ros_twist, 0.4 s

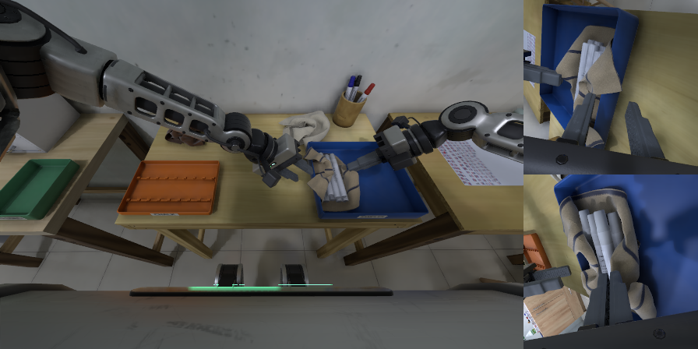R 387 -246 65, 0 69 -72, 0 -72 -69, 2. L 367 -103 64, 0 -74 -67, 0 67 -74, 36. Base. Head 0 56. Camera 111 0 441, 56 0 -83, 0 -100 0

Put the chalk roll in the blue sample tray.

right_twist: {linear: {x: 0.000, y: 0.000, z: 0.000}, angular: {x: 0.00, y: 0.00, z: 0.00}}
right_gripper: {position: 0.003}
left_twist: {linear: {x: -0.023, y: -0.011, z: -0.032}, angular: {x: -0.28, y: 0.00, z: -0.02}}
left_gripper: {position: 0.036}
cmd_vel: {linear: {x: 0.000, y: 0.000}, angular: {z: 0.000}}
head: {pan: 0.00, tilt: 0.00}
